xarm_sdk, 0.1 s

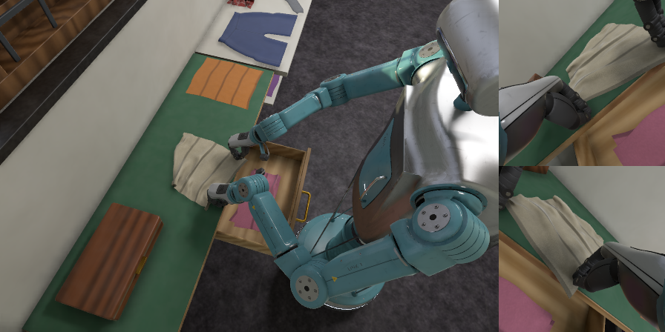R 554 -52 795, 1 0 -100, 100 -2 1, 0, tips 15 42 124, 21 50 126, 4 48 125. L 552 141 795, 0 0 -100, -100 2 0, 0, tips 15 -39 123, 21 -49 125, 4 -48 124. Base. Camera 377 527 1696, 12 -52 -85, -96 -29 4
right.set_servo_cartesian([553.7, -51.9, 795.2, 179.6, -0.1, 88.7])
right.set_gripper_position(0)
right.move_thumb(14.7, 41.8, 124.1)
right.move_index(21.4, 50.2, 125.5)
right.move_middle(3.8, 48.3, 124.6)
left.set_servo_cartesian([551.6, 140.8, 794.7, 179.7, 0.0, -91.0])
left.set_gripper_position(0)
left.move_thumb(14.5, -39.1, 123.0)
left.move_index(21.5, -48.5, 124.9)
left.move_middle(4.1, -48.5, 123.9)
base.move(0.0, 0.0, 0.0)

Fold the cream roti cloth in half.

right.set_servo_cartesian([554.2, -52.1, 802.0, 179.7, -0.1, 88.7])
right.move_thumb(16.0, 48.3, 122.0)
right.move_index(20.4, 42.8, 122.6)
right.move_middle(4.0, 46.5, 123.6)
left.set_servo_cartesian([552.2, 140.4, 802.5, 179.8, -0.1, -91.1])
left.move_thumb(15.4, -41.9, 122.1)
left.move_index(21.0, -45.4, 123.7)
left.move_middle(4.1, -48.1, 123.7)
base.move(0.1, 0.0, 0.0)
